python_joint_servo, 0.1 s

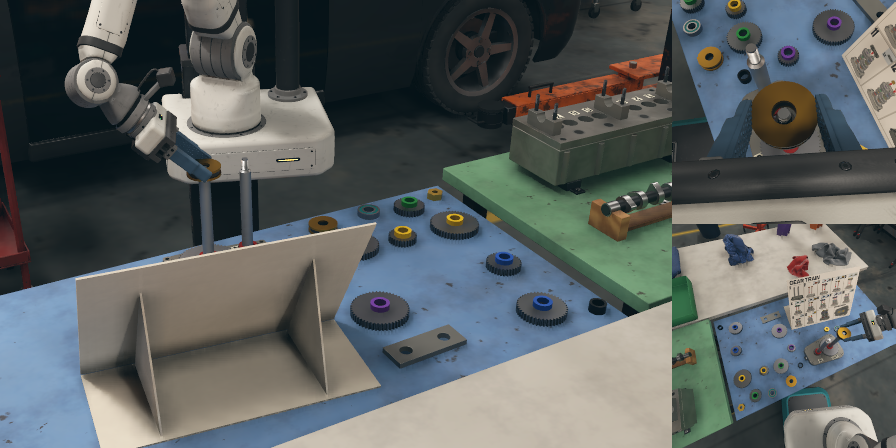R joints 31 24 117 44 72 35, 463 -72 234, 5 74 -67, 100 -6 1, 53. Torso joints 493. Base. Camera 1887 -135 902, -86 18 -48, 19 98 2
arm.servo_j([0.545, 0.426, 2.049, 0.768, 1.249, 0.608])
arm.gripper.move(0.053)
torso.move(0.493)
base.move(0.000, 0.000, 0.000)

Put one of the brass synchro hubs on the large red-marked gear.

arm.servo_j([0.545, 0.457, 2.057, 0.778, 1.221, 0.579])
arm.gripper.move(0.039)
